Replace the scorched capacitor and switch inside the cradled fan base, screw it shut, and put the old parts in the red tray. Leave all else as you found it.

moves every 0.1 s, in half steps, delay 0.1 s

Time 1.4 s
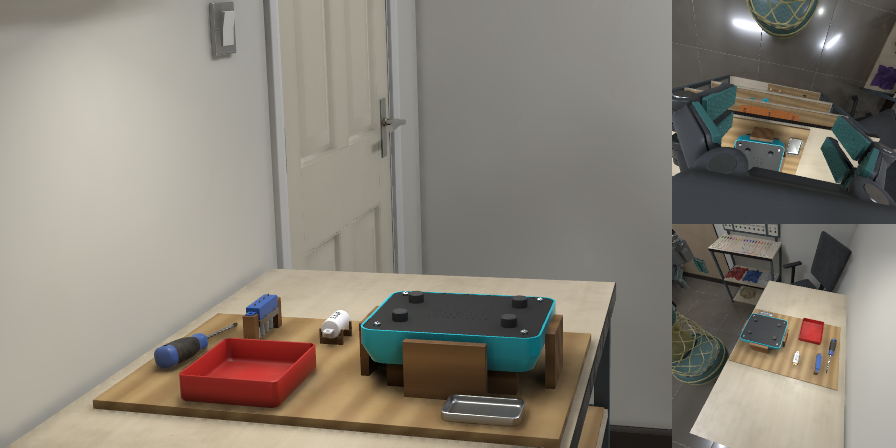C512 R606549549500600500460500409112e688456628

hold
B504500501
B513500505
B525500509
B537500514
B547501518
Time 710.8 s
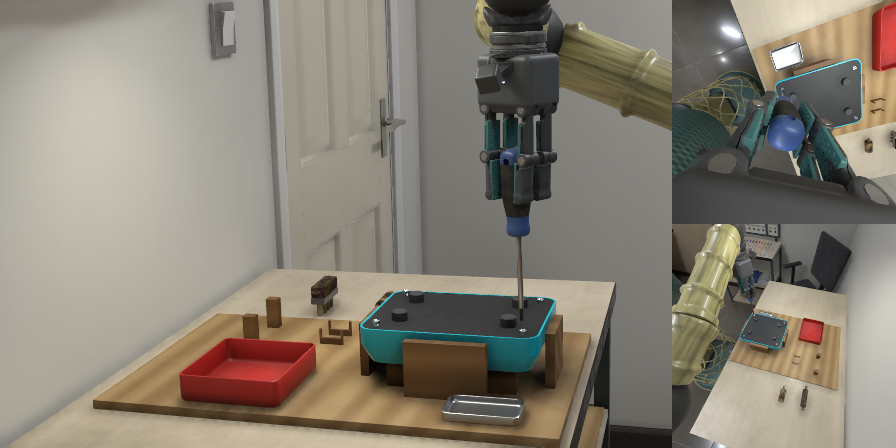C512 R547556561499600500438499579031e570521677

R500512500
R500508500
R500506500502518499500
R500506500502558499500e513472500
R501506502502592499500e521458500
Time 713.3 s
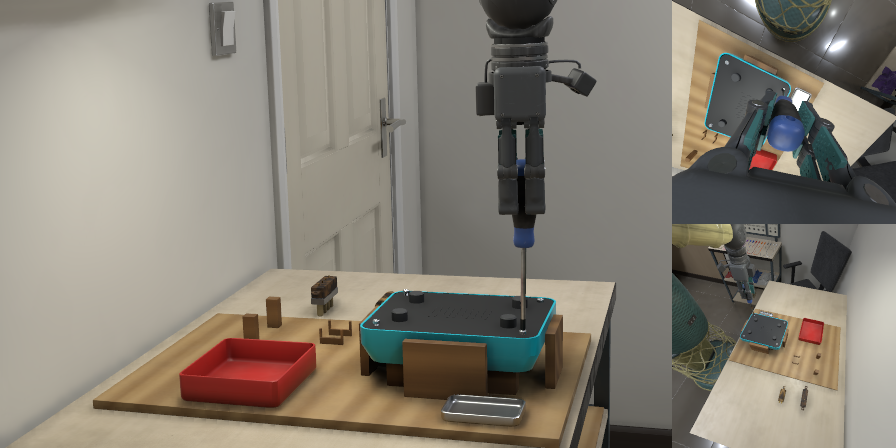C512 R548559560501600499483500401031e611460654

R499506498503618501500
R498506501502618499500e563450402
R498506501502618499500e561458396
R498504501504588501500
R500504500504542501500
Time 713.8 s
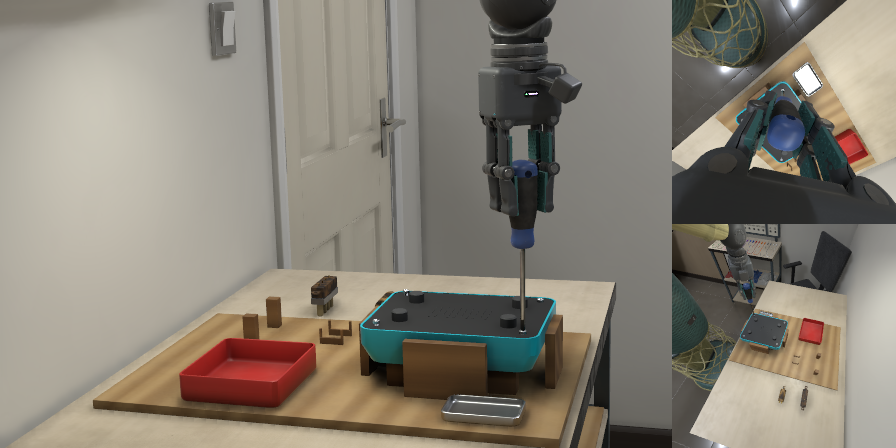C512 R548559560501600498402500480031e627446631

R501504502
hold
hold
R502498499e497500505
R502486499e497502516
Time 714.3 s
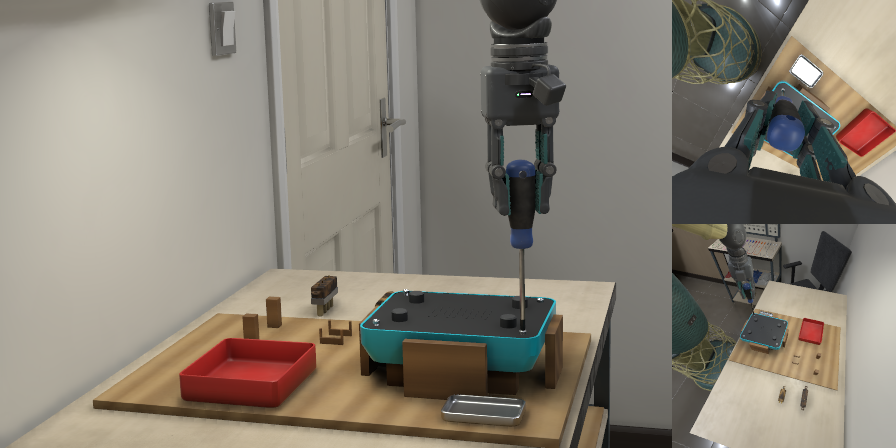C512 R548559560500600499400500499031e631445625

R500482500500468500500e481512544
R500488500500420500500e456528577
R499496503500392500500e438542595
R496498501499384498500
R499498498499382498500e433556587
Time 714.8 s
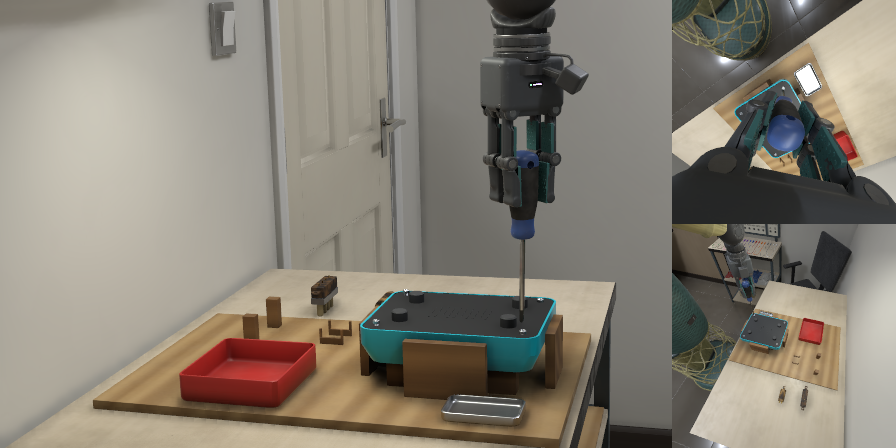C512 R548556560500600501413500450031e623450640

R501498497500382500500
R500498500500382500500e437564573
R500498500500382500500
R498498501500382500500e439568558
R500498500499382498500
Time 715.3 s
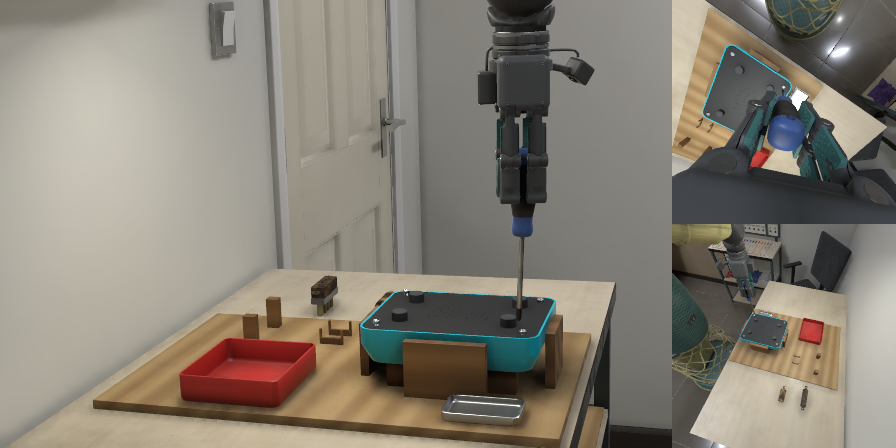C512 R548555560499600501506501400031e606466660

R500498500499382498500e445568543
R500498500500386500500
R499498498500388500500e453564530
R499498498500388500500
R498500501500388500500e455564523
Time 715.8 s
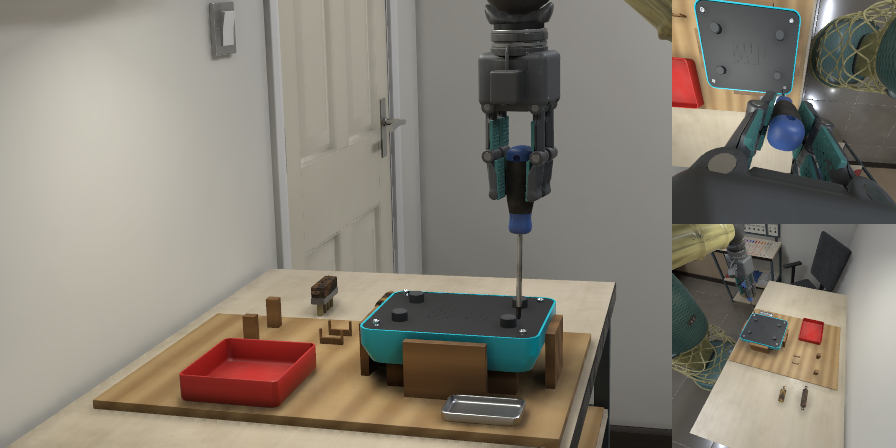C512 R548555561500600500587500450031e592484671

R500498500500388500500
R502498499500388500500e461562515
R502498499500388500500
R500498500500388500500e463562510
R500498500500390500500
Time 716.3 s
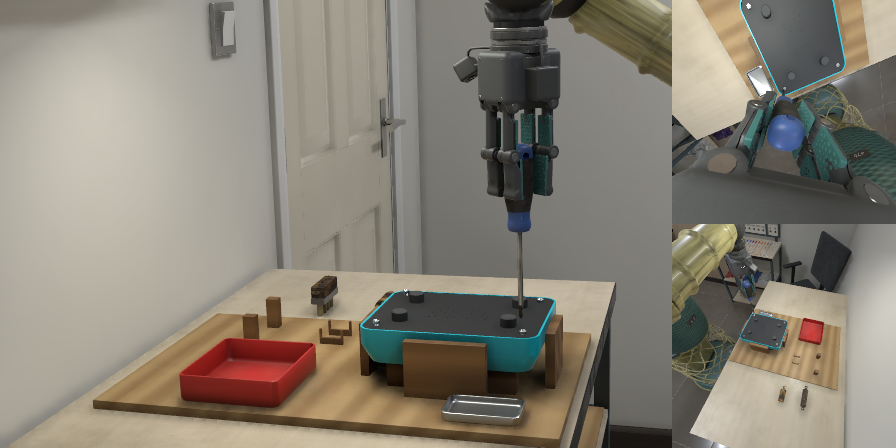C512 R547554561500600500580500560031e581500676

R499500498500392500500e467556502
R499498498500392500500
R500498500500392500500e470554499
R500498500500394500500e470556497
R500498500500394500500e471554495
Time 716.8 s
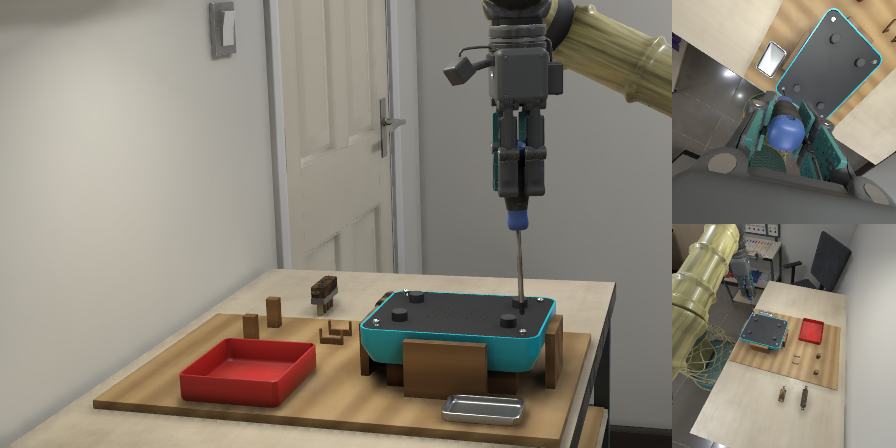C512 R547553561500600500490500599031e572515677

R500498500500420500500
R500500500500464500500
hold
hold
hold
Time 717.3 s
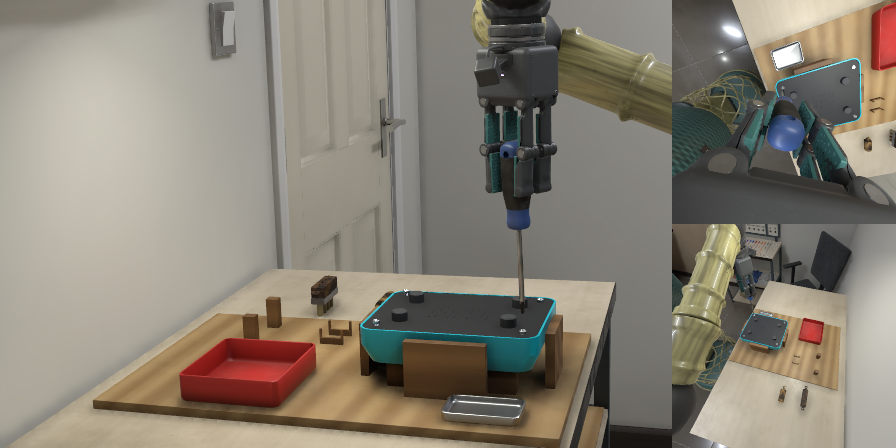C512 R547553561500600500438500579031e568523676

R501506497e503494501
R502514499e508488504
R502518499e512480505
R500518500e510484505
R500514500
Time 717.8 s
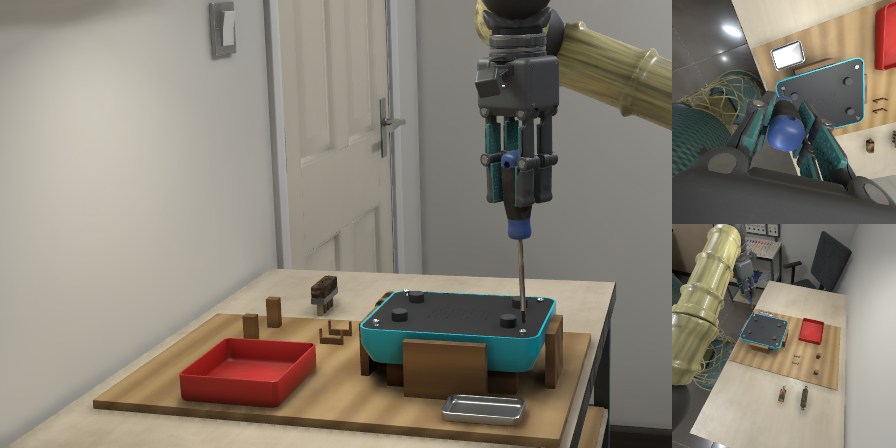C512 R547557561500600500439500579031e570521677

R499512498
R500510500
R502506499500508500500
R502506499502544499500
R500506500502584499500e519462500
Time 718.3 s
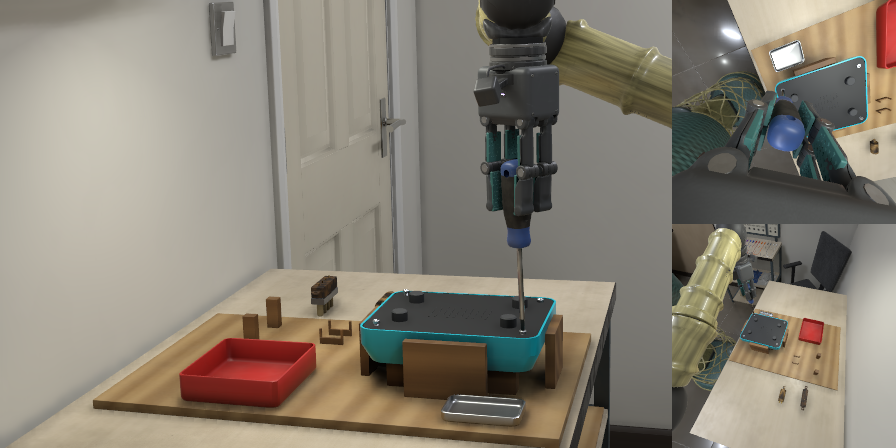C512 R547559561500600499440500580031e570520678

R501506502501604497500
R503506501501608497500e527452500
R503506501502610499500e527450498
R502506499502610499500
R502506499502608499500e531446492
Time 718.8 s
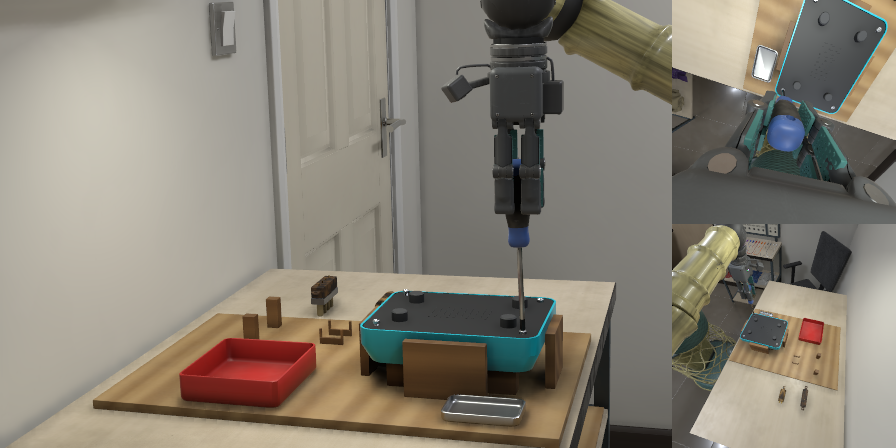C512 R548559562500600500537500593031e577507678

R504506499500608500500
R504506499500610500500e534444487
R501506497500612500500
R501506497502612499500e535442478
R501506497502612499500
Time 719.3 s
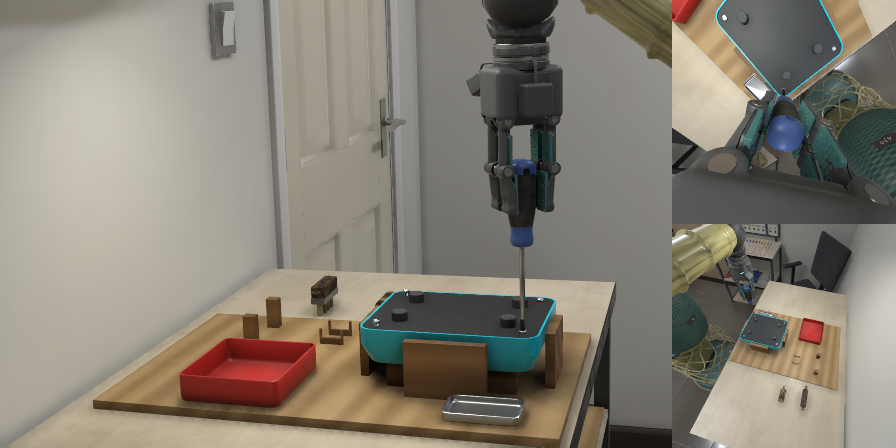C512 R548559561500600500599500516031e587491675

R501506497500612500500e543438469
R501506497500616500500
R501506496502618499500e547432457
R501506496502618499500
R499506496502618499500e550436446
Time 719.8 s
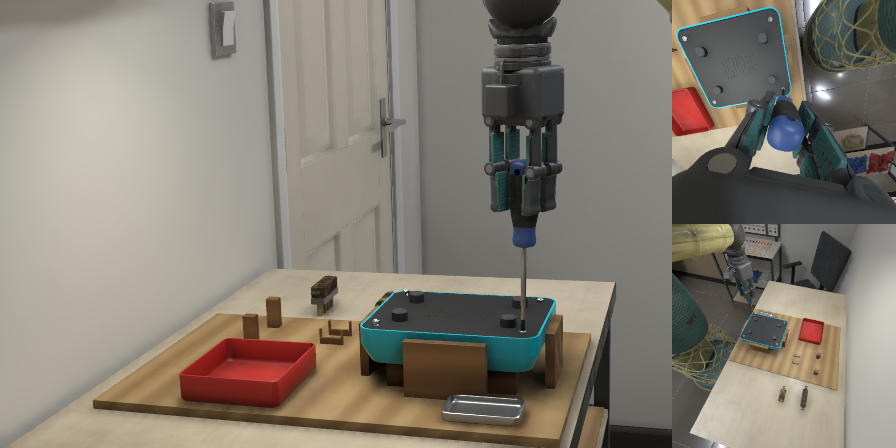C512 R549559561500600500561500421031e599474666

R499506498500608500500e539454458
R499506498500594500500e532462462
R499506498500594500500e538458454
R499506498500604500500
R499506498502614499500e559442422
